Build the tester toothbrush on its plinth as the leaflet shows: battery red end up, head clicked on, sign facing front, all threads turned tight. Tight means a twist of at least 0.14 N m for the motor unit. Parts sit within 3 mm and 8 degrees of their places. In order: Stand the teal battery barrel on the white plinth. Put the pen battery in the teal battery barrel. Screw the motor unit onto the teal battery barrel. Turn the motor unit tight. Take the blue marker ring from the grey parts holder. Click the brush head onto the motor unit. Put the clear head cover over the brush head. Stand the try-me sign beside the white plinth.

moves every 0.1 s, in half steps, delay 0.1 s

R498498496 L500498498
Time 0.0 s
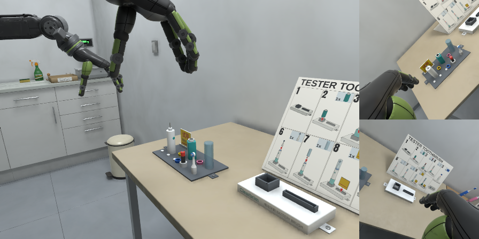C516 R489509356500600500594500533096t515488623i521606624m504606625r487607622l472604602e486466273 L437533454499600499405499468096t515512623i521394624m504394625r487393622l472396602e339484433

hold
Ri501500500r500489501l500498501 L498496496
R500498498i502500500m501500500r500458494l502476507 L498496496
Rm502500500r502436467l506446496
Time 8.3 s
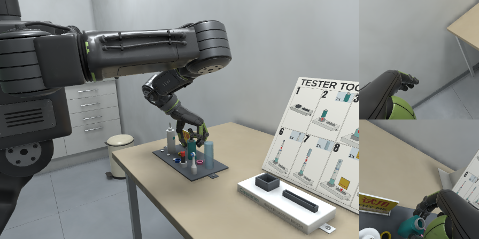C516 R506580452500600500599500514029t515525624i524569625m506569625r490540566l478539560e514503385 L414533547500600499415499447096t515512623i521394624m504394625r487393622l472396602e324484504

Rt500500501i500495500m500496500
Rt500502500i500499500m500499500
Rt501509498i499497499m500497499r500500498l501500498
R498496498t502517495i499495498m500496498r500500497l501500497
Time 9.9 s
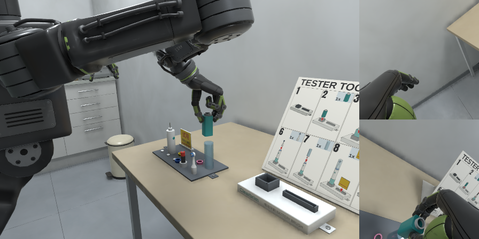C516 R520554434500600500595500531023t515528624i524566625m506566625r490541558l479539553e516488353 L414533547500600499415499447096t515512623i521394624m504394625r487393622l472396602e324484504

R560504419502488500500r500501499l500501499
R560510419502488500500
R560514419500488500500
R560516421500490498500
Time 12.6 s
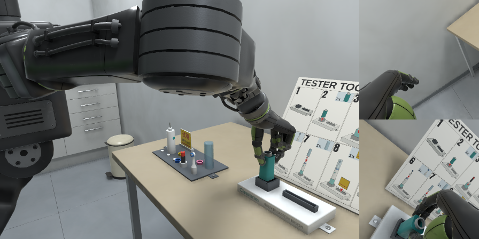C516 R550571395502600501586498551023t515528624i524566625m506566625r490542556l478541551e503500313 L414533547500600499415499447096t515512623i521394624m504394625r487393622l472396602e324484504

R500508500
R500508500
R498508498
R498508498
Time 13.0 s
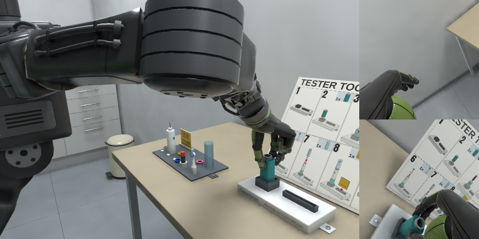C516 R551573395502600501586498551023t515527624i524565625m506566625r490543556l478542551e503501313 L414533547500600499415499447096t515512623i521394624m504394625r487393622l472396602e324484504

R500508500
R500508500
R500508498
R498508498
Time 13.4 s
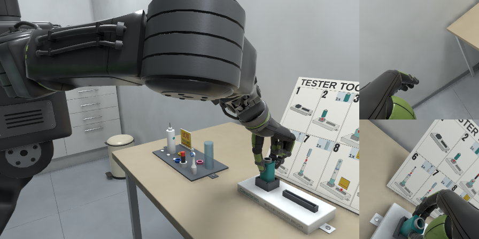C516 R551575395502600501586498551023t515527624i524565625m506566625r490543556l478542551e503501314 L414533547500600499415499447096t515512623i521394624m504394625r487393622l472396602e324484504

R498504500
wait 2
Rt502512497i499494498m499494498
Rt501503499i500498499m500498499
Rt500499500i500501500m500501500
Rt500497500i500503500m501503500
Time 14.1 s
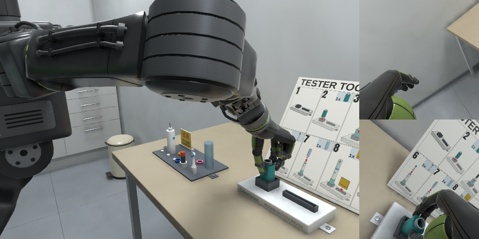C516 R551576395502600501586498551024t515527624i524566625m506566625r490543556l478542551e504502314 L414533547500600499415499447096t515512623i521394624m504394625r487393622l472396602e324484504

Rt500495500i500506500m500506500r500500501
R500498500t500493500i500508500m500508500r500499502l500500503
R500484498t500495500i500506500m500505500r500498506l501498505
R500470498i500503500r500499504l501498506
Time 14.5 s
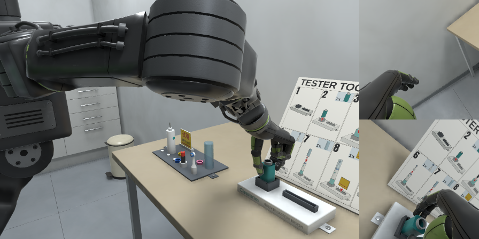C516 R550576395501600501586498551034t515522624i524571625m506572625r490543557l478542552e504502314 L414533547500600499415499447096t515512623i521394624m504394625r487393622l472396602e324484504

R496456502r500497504l500499503
R487448509r500498504l500500502
R462460529l500500502
R437480549e516484525
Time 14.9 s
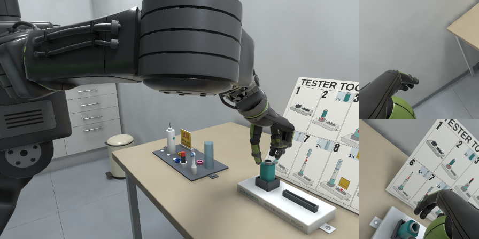C516 R549568396502600501586498551040t515519624i524574625m507574625r490539562l478540557e503500312 L414533547500600499415499447096t515512623i521394624m504394625r487393622l472396602e324484504

R426490560r500501501
R426492562498498502500r500501501
R426496562r500501501l500499501
R428496559
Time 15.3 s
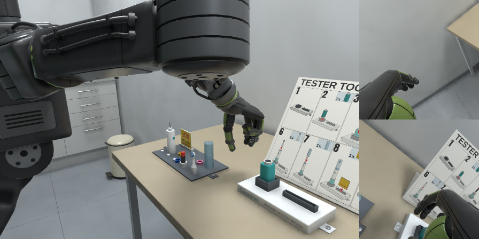C516 R534564409501600501586498551040t515519624i524574625m507574625r490540565l478540559e507497320 L414533547500600499415499447096t515512623i521394624m504394625r487393622l472396602e324484504

R426496560r500500501l501499501
R426500558
R426502558498498500500e526490588
R428506557e523492593
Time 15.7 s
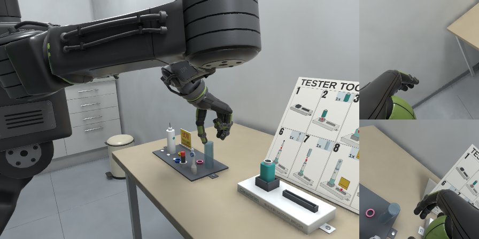C516 R518564422501600501586499551040t515519624i524574625m507574625r490540566l479539560e514496335 L414533547500600499415499447096t515512623i521394624m504394625r487393622l472396602e324484504

R434510555e517500591
R441518546e510510583
R454522535500498502500e505514566
R466528525
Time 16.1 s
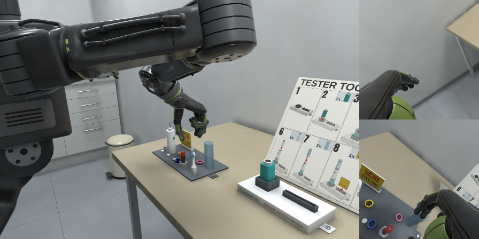C516 R503567434501600500585499552040t515519624i524574625m507574625r490540566l479539560e517496356 L414533547500600499415499447096t515512623i521394624m504394625r487393622l472396602e324483504

R481526513
R492520505
R498512498
hold
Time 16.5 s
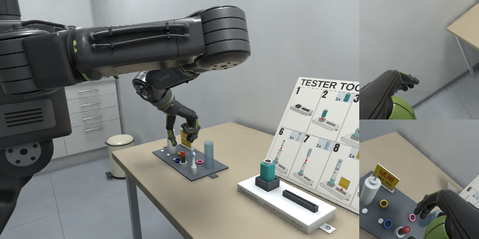C516 R498572438500600500585500553040t515519624i524574625m507574625r490540566l479539560e518499363 L414533547500600499415499447096t515512623i521394624m504394625r487393622l472396602e324484504

hold
hold
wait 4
R500506496t500505500i500495500m500496500
R500518496
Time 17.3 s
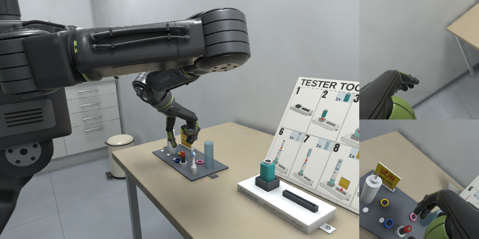C516 R498573438500600500585500553040t515519624i524574625m507574625r490540566l479539560e518500363 L414533547500600499415499447096t515512623i521394624m504394625r487393622l472396602e324484504

R500528498m500496500
R500532498t500501500i500499500m500499500
R500528496t501506499i500497499m500497499r500500499l500500499
R500518498t500502500i500499500m500499500r500501500
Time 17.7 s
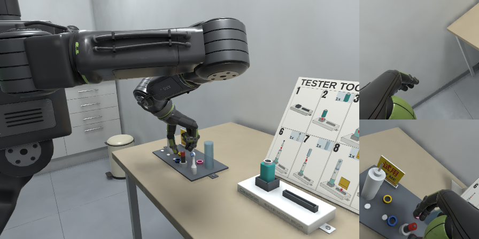C516 R498580438500600500585500553031t515524624i524570625m507570625r490540566l479539560e518504364 L414533547500600499415499447096t515512623i521394624m504394625r487393622l472396602e324484504

Rt501508498i499496499m500496499r500501498l500500498
R500500498t500501500i500500501m500500501r500500501l500500501
Rt500507498i500497499m500497499r500500498l500500499
Rt499496502i500502501m500501501r500500501l500500501
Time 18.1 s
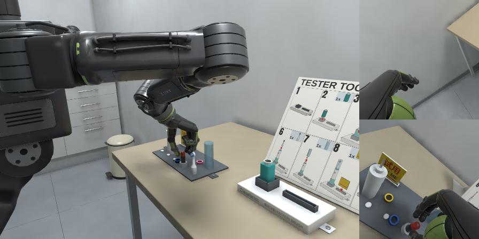C516 R498581438500600500585500553023t516530623i523567625m507567625r490540565l479539559e518505365 L414533547500600499415499447096t515512623i521394624m504394625r487393622l472396602e324484504

R500498496t499500501i500496500m500496500
Rt500500502i500498501m500497501
Rt500504500i500495500m500496500
Rt500505500i500495500m500495500
R500498498t500505500i500495500m500495500
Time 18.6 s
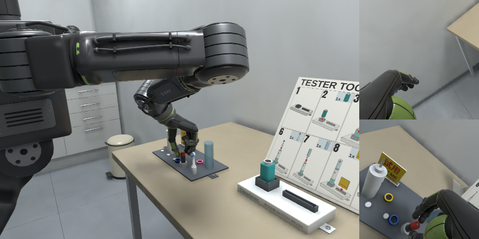C516 R498581438500600500585500553018t515530625i523564625m507564625r490541566l479539559e518505364 L414533547500600499415499447096t515512623i521394624m504394625r487393622l472396602e324484504

Rt500504500i500495500m500495500
Rt500504500i500495500m500495500
Rt500501500i500494500m500495500
Ri500499500m500499500
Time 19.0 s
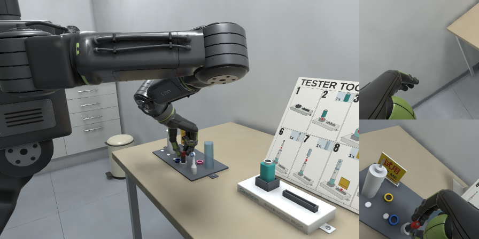C516 R498581438500600500585500553009t515534625i524559626m507558625r490541566l479539559e518505364 L414533547500600499415499447096t515512623i521394624m504394625r487393622l472396602e324484504

Rt501508498i499498499m500499499
Rt501514496i499496498m499497498r500500497l500500498
Rt502517494i499493497m499494497l501500497
R500496498t501514495
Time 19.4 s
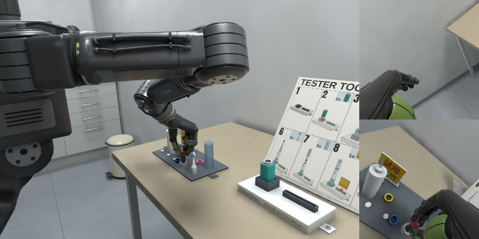C516 R498581438500600500585500553007t515536625i524558626m506557625r490541565l479539559e518505364 L414533547500600499415499447096t515512623i521394624m504394625r487393622l472396602e324484504

R500484498t501514495i498491497m500492497r500500497l501501497
R500468498i497490497m500493497
R500450498r500500497l500500498
R502436494r500500497l500500498
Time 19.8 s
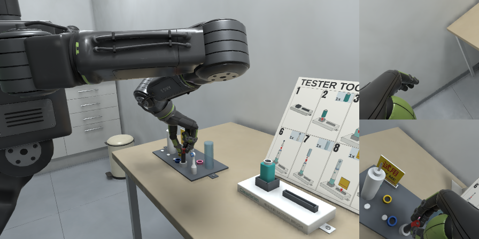C516 R498578438500600500585500553004t515538624i524558626m506556625r490541561l479540555e518503364 L414533547500600499415499447096t515512623i521394624m504394625r487393622l472396602e324484504

R517426483
R534426467m500494497r499501497l500501498
R553442452
R568460441
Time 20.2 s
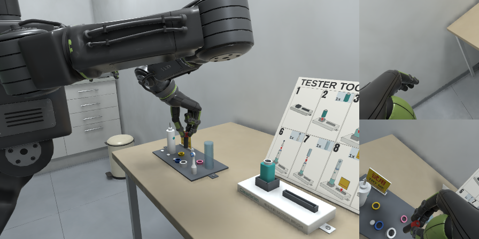C516 R502563435500600500585500553004t515538624i524558626m506556625r490541558l479540553e517494355 L414533547500600499415499447096t515512623i521394624m504394625r487393622l472396602e324484504

R574472436t501513496i498489496r500501499l500501499e479490403
R575478434e473494408
R576482436
R576484436i498490496r500501499l500501499
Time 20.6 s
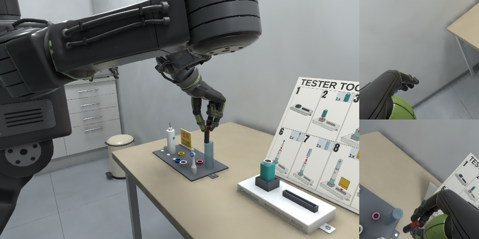C516 R518556422500600500585500553004t515537624i524558626m506556625r490542557l478541552e513492334 L414533547500600499415499447096t515512623i521394624m504394625r487393622l472396602e324484504

R577488434
R575490434
R572492439
R564494445
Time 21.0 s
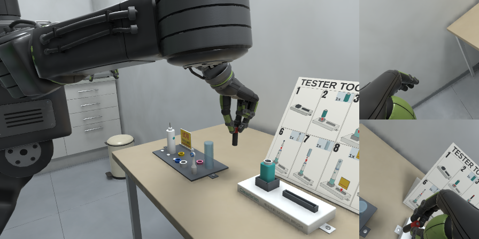C516 R535554408500600499585500553004t515537624i525557626m506556625r490543556l478542551e506495318 L414533547500600499415499447096t515512623i521394624m504394625r487393622l472396602e324484504

R553496454500502498500
R543500463
R530506474
R519510483e496498494
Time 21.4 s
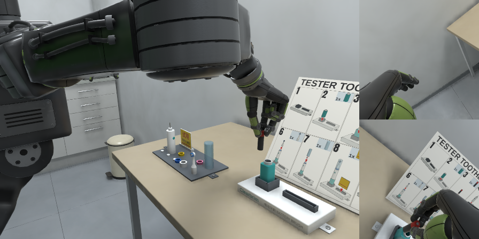C516 R548554397501600499585500552004t515537624i525557626m506556625r490543556l478542551e502497312 L414533547500600499415499447096t515512623i521394624m504394625r487393622l472396602e324484504

hold
hold
hold
hold
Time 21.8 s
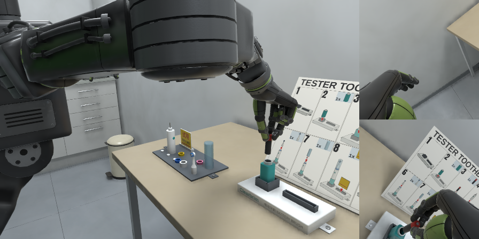C516 R550555395501600499585500552004t515537624i525557626m506556625r490543556l478542551e501497311 L414533547500600499415499447096t515512623i521394624m504394625r487393622l472396602e324484504

hold
hold
hold
R500500500
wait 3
R498500498t502514495i497490496
R498504496
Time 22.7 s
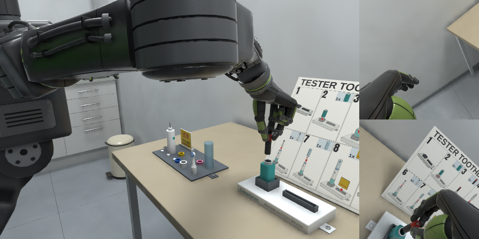C516 R550555396501600499585500552004t515537624i525557626m506556625r490543556l478542551e502497312 L414533547500600499415499447096t515512623i521394624m504394625r487393622l472396602e324484504

R498508496502498498500
R500510496
R500510496502500498500
R500510496
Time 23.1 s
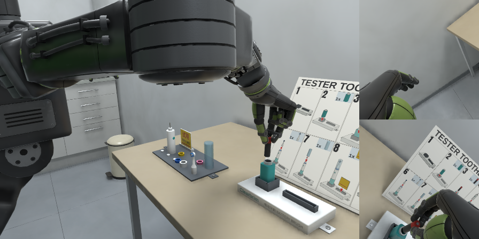C516 R550557395502600500585499553004t515537624i524557626m506556625r490543556l478542551e501498311 L414533547500600499415499447096t515512623i521394624m504394625r487393622l472396602e324484504

R498508496502508498500
R500506498502520498500
R500504498502528500500
R498502500500532500500
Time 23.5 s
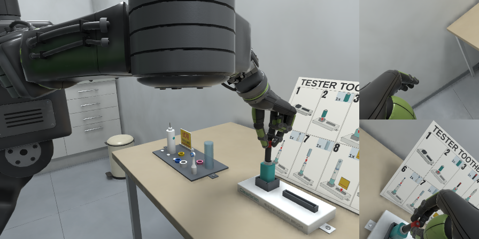C516 R550559395503600501589497546004t515537624i524557626m506556625r490543556l478542551e501498311 L414533547500600499415499447096t515512623i521394624m504394625r487393622l472396602e324484504

R498502500500532500500
R500502500500532500500
R500502500500532500500
R498504500500530500500
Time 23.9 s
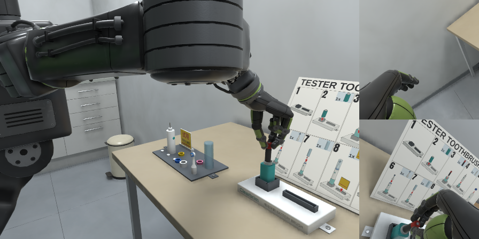C516 R550560395503600501597497523004t515537624i524557626m506556625r490543556l478542551e504498315 L414533547500600499415499447096t515512623i521394624m504394625r487393622l472396602e324484504

R498506500498524500500
R500508498498512500500
R500508498500504500500
R500508498
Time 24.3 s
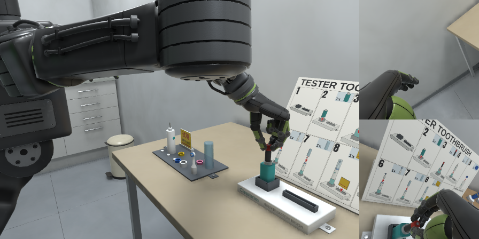C516 R550562395504600500600497507004t515537624i524557626m506556625r490543556l478542551e507498319 L414533547500600499415499447096t515512623i521394624m504394625r487393622l472396602e324484504

R498508498
R498510498
R500510498
R500508500
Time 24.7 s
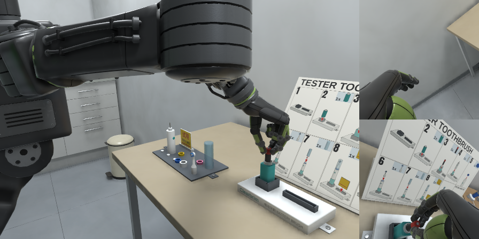C516 R550564395503600500600497506004t515537624i524557626m506556625r490543556l478542551e507499319 L414533547500600499415499447096t515512623i521394624m504394625r487393622l472396602e324484504

R500508500
R500510498
R500510498
R500508498
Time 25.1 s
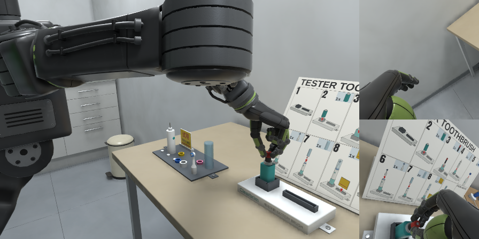C516 R550566395503600500600497506004t515537624i524557626m506556625r490543556l478542551e507499320 L414533547500600499415499447096t515512623i521394624m504394625r487393622l472396602e324484504

R500508498e500496500
R500508498e502496506
R498506498
Rt503514495i497489496m500495498
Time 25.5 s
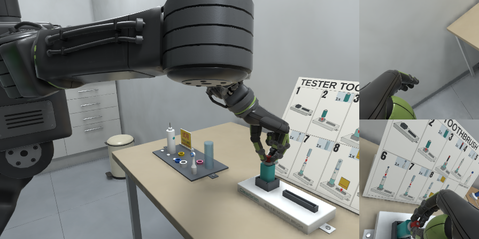C516 R550569395503600500600497506004t515537624i524557626m506556625r490543556l478542551e508499320 L414533547500600499415499447096t515512623i521394624m504394625r487393622l472396602e324484504

hold
R500498498
L500496498
hold
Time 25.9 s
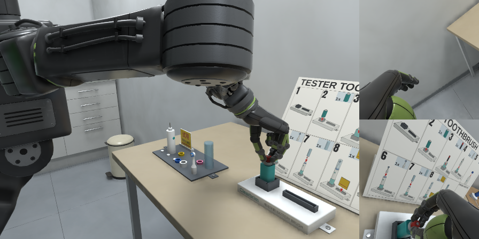C516 R550569395503600500600497506004t516537624i524558626m506556625r490543556l478542551e508499320 L414533547500600499415499447096t515512623i521394624m504394625r487393622l472396602e324483504

hold
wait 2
Rt501508498i498493498m500497499
Rt500501500i500499500m500499500
Rt500498500i500502500m500502500
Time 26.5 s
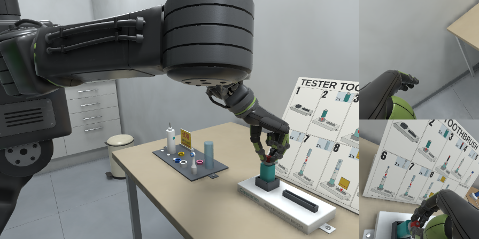C516 R550569395503600500600497506005t516537624i524558626m506556625r490543556l478542551e508499321 L414533547500600499415499447096t515512623i521394624m504394625r487393622l472396602e324483504

Rt500497500i500504500m500504500
Rt500493499i500507499m500509500r500499501l500499501
R498496498t500483499i500515499m500518500r500497503l501498504
R498484498500498500500t499487499i500512499m500514500r500498506l500499503
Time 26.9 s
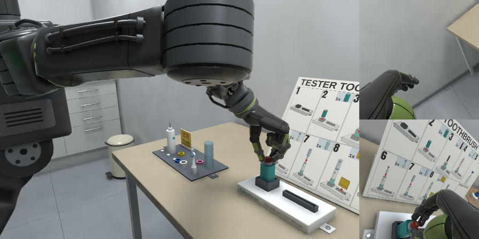C516 R550569395503600500600497506013t516533625i524562626m506559625r490542556l478542551e508499321 L414533547500600499415499447096t515512623i521394624m504394625r487393622l472396602e324483504

R496472502t499491500i500508500l501498505
R483470519500494500500r500500503l500500503
R465472541500486500500r500500502l500500503
R448480560500482502500t500501500i500499500r500500502l500500502
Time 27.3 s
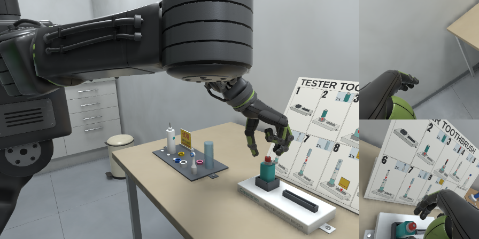C516 R549564397503600500600497509039t515520624i524574625m506573625r490540562l478540556e508498321 L414532547500600499415499447096t515512623i521394624m504394625r487393622l472396602e324483504

R437486571500480502500t500501500r500500502
R431490577500480500500r500500502e524486558
R431490577500480500500r500500502l501500501e523480569
R431490577500478502500r500500502
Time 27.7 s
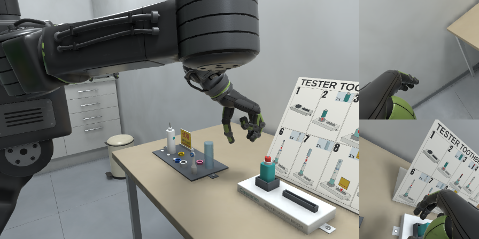C516 R535561412503600501597497523038t515520624i524573625m506573625r490540564l478540558e512495330 L414532547500600499415499447096t515512623i521394624m504394625r487393622l472396602e324483504

R431492577500478502500
R431492577500480502500l500499501
R433492577500480502500
R433492575500478502500
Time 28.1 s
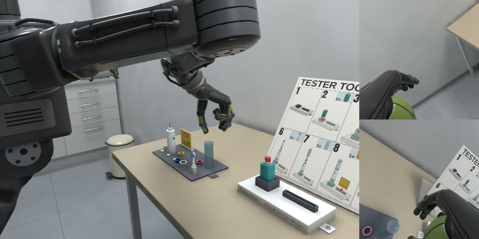C516 R520559430502600501592498538038t515520624i524573625m506573625r490540566l479540559e516493347 L414533547500600499415499447096t515512623i521394624m504394625r487393622l472396602e324483504

R431492575500478500500
R431492575500478500500
R433494575500480502500
R437496571500480502500e484492585
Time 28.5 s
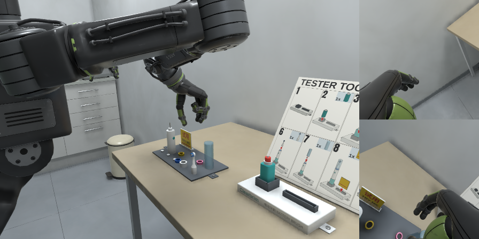C516 R505558447501600500585499553038t515520624i524573625m506573625r490540566l479539560e517492366 L414533547500600499415499447096t515512623i521394624m504394625r487393622l472396602e324483504

R443498564500482500500
R452500554500486500500
R461504541500488502500
R474506526
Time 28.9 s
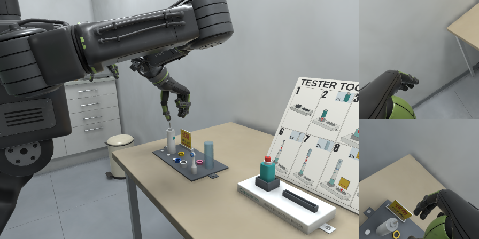C516 R492558462500600499577500564038t515520624i524573625m506573625r490540566l479539560e513491382 L414533547500600499415499447096t515512623i521394624m504394625r487393622l472396602e324483504

R485508515502498500500
R492504507
hold
hold
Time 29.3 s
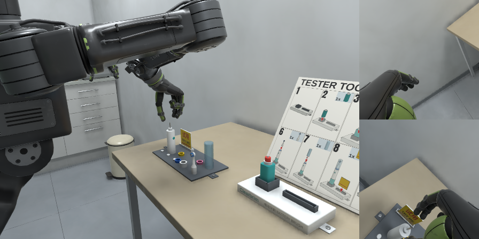C516 R488560467500600500575500566038t515520624i524573625m506573625r490540566l479539560e512492387 L414533547500600499415499447096t515512623i521394624m504394625r487393622l472396602e324483504

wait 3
R500498496
hold
hold
R500506496
R500516496
R500528496
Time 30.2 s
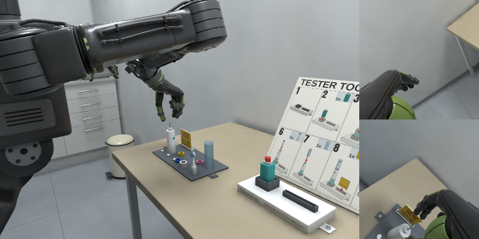C516 R488560467500600500575500566038t515520624i524573625m506573625r490540566l479539560e512492387 L414533547500600499415499447096t515512623i521394624m504394625r487393622l472396602e324483504

R500536498
R500538498
R500538496
R500536496
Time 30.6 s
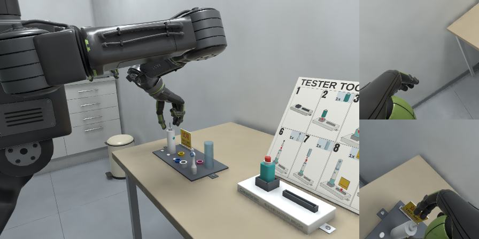C516 R488568467500600500575500566038t515520624i524573625m506573625r490540566l479539560e512497388 L414533547500600499415499447096t515512623i521394624m504394625r487393622l472396602e324483504

R500534496
R500526498
R500514498
R500504498
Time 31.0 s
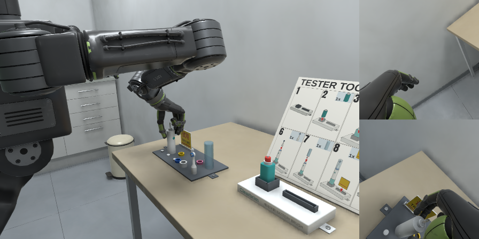C516 R488576466500600500575500566038t515520624i524573625m506573625r490540566l479539560e512502389 L414533547500600499415499447096t515512623i521394624m504394625r487393622l472396602e324483504

hold
hold
Rt500504500i500495500m500496500
R500498496500498500500
Rt500504500i500495500m500496500
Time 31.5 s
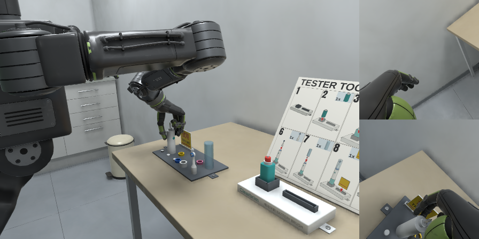C516 R488576466500600500575500566036t515521624i524572625m506573625r490540566l479539560e512502389 L414533547500600499415499447096t515512623i521394624m504394625r487393622l472396602e324483504

Rt500504500i500495500m500496500
Ri500495500m500496500
Rt500504500i500495500m500496500
Rt500499500i499500500m500496500
